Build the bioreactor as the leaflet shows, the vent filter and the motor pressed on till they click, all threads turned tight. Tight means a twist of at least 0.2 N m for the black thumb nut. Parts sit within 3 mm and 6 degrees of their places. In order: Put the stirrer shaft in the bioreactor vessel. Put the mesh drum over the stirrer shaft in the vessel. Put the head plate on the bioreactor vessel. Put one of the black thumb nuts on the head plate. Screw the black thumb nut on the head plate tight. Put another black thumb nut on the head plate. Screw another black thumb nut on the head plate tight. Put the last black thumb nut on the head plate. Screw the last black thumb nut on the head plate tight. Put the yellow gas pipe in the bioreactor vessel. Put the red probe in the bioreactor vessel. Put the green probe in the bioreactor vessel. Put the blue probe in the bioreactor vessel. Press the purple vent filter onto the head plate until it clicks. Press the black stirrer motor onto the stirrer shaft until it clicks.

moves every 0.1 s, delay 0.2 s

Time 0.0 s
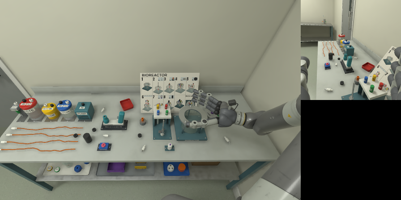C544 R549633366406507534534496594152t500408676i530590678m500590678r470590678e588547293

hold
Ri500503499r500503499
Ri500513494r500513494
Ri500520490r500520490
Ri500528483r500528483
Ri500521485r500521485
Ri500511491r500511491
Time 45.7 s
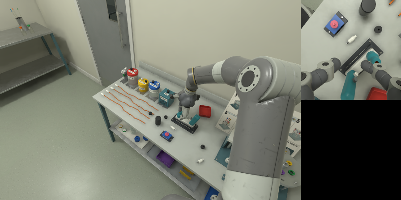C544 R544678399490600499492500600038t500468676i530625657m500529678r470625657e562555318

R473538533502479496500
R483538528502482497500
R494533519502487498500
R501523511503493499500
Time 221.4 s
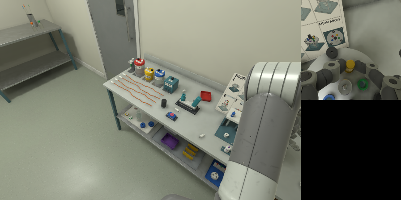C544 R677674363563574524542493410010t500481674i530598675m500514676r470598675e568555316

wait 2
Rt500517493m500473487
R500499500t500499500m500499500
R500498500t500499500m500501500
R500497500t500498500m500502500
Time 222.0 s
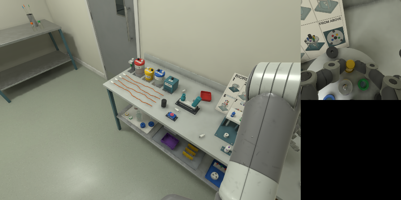C544 R677674363562574524542493410011t500480674i530598675m500515676r470598675e568555316

R500490500t500498500m500502500
R499481501500499500500
R495477505500495500500m500501499
R492478511500491500500t500499500i500510494m500503500r500510494
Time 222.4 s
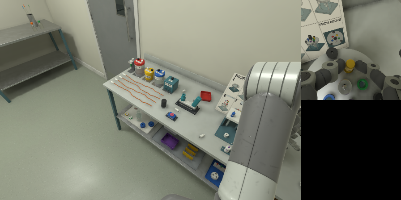C544 R677671363562574524543493410017t500477675i530598675m500518677r470598675e564554316

R486484521500485500500t500498501i500516490m500505501r500516490
R478489531499480500500t500497501i500516490m500505502r500516490
R479493530499480499500i500516489r500516489
R482498526500481500500i500512491m500502501r500512491
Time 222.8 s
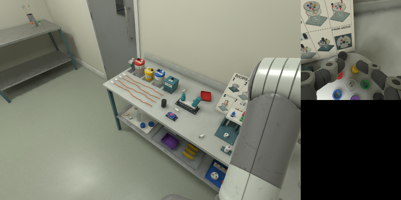C544 R672663371557574534558493419022t500476675i530609669m500521677r470609669e568547306

R485500523500482500500i500509493r500509493
R485501523501482500500m500501500
R483504525501481500500
R484506525500481500500i500501499r500501499
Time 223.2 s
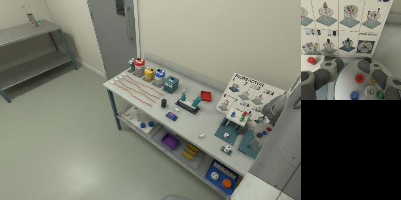C544 R663662383546574548578491439026t500474676i530623658m500524678r470623658e582545295

R482512529500479500500e533515490
R478518533500477500500
R483523526501480501500
R490525516501485501500
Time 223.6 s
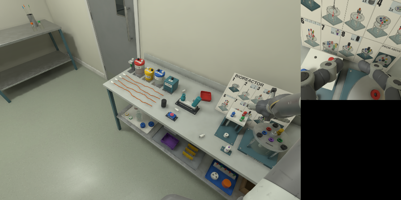C544 R656665393533574558592490461027t500474676i530624657m500524678r470624657e592548291

R496517507501492500500
hold
hold
hold
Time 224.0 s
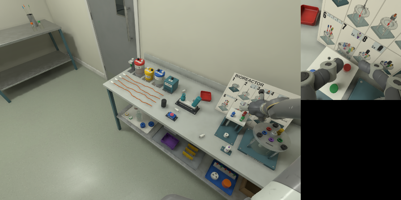C544 R651674401519574564598490483027t500474676i530625657m500524678r470625657e604557290

hold
hold
R499511500t500498500m500501500
R500522500
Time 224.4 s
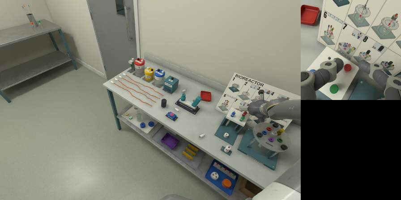C544 R651674401519574565598490483027t500474676i530625657m500524678r470625657e605558290

R501524500m500501500
R500517500
R500509500
hold
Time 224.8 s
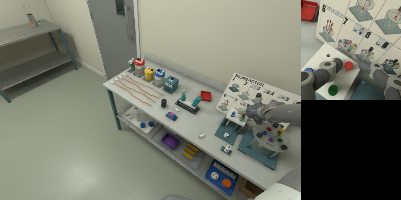C544 R651681401519574565598490483029t500472676i530625657m500525678r470625657e610563289

hold
hold
R499500499t500504500m500496500
R499501499t500511500m500489500
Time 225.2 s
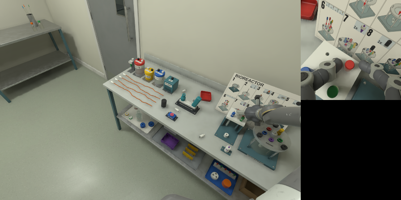C544 R651684402519574565598490483030t500472676i530625657m500525678r470625657e612565289

R499501499t500508498i500497502m500487496r500497502
Rt500502500i500500499m500498500r500500499
Rt500503499i500501500m500495498r500501500
Rt500518493i500497503m500475489r500497503
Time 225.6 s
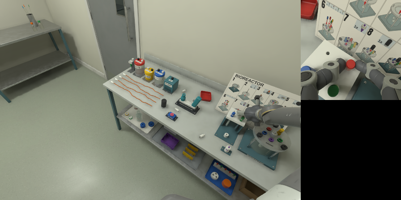C544 R650684401519574565598490483015t500479675i530623658m500517677r470623658e613565289

Rt500530485i500495504m500456474r500495504
Rt500535481i500492506m500451467r500492506
Ri500492506m500453468r500492506
Rt500533482i500492506m500454469r500492506
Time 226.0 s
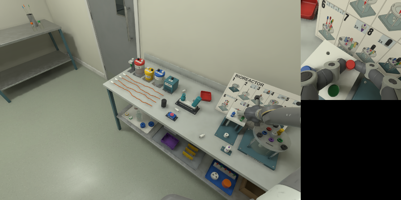C544 R650684401519574565598490483011t500481675i530620661m500515676r470619661e613565288

R500499500t500532483i500492505m500454470r500492505
R500497500i500492505m500455471r500492505
R500493500t500531484i500492505r500492505
R500485499i500492504r500492504
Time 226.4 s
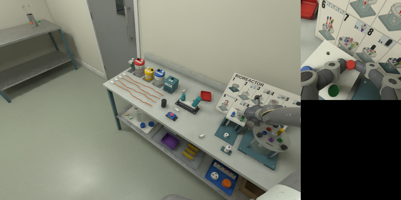C544 R650684401519574565598490483010t500481674i530610668m500515676r470610668e613565289

R500476499i500492504r500492504
R500464500i500493504r500493504
R500455500
R499451500i500495503m500455472r500495503
